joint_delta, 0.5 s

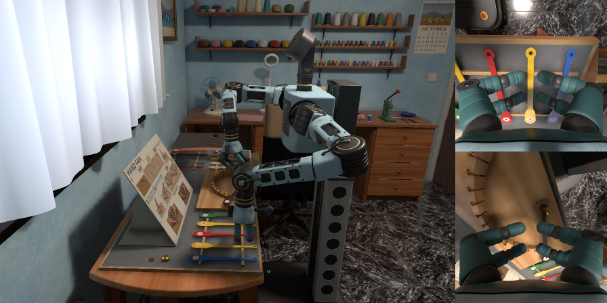R joints 95 15 -103 109 95 -74 -60, 334 31 117, -8 5 -100, -88 46 9, 13, tips 19 -15 109, 19 15 109, -19 15 109, -19 -15 109. L joints 104 110 -125 120 75 -74 -76, 297 460 44, 0 0 -100, 0 100 0, 14, tips 19 15 109, 19 -15 109, -19 -15 109, -19 15 109. Torso joints 686. Base. Camera 320 1376 662, 3 -95 -32, -100 -3 1

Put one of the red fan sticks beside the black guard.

R533689471484507492532499t500500500i500500500m500499500r500500500 L501502503501501496498500t500500500i500500500m500500500r500500500 T498 B500500500
